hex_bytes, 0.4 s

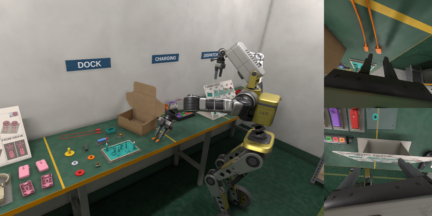R 513 397 1668, 0 100 0, 56 0 83, 110. L 12 687 1112, -43 80 -42, 69 -1 -72, 31. Base. Camera 1507, 2 40 92, 100 -5 0

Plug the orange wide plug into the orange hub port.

80080080080080080000089A7F48E18137F87EFB85800800800
